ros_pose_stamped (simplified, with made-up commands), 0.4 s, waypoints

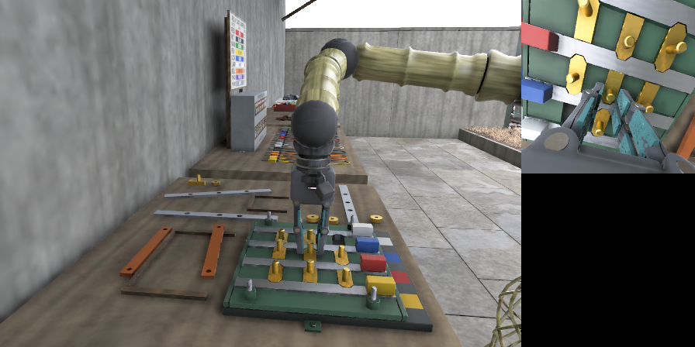R 718 -15 48, -1 -1 -100, 97 -25 -1, 25. Base. Camera 907 664 373, -13 -96 -26, -99 13 1
pose: {position: {x: 0.7177, y: -0.0153, z: 0.0482}, orientation: {x: 0.790, y: 0.612, z: -0.008, w: 0.001}}
gripper: {position: 0.0254}
base: {forward: 0.0000, left: 0.0000, turn_left: 0.000}

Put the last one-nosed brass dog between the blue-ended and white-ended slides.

pose: {position: {x: 0.7330, y: -0.0534, z: 0.0897}, orientation: {x: 0.813, y: 0.582, z: -0.007, w: 0.001}}
base: {forward: 0.0001, left: 0.0000, turn_left: 0.000}
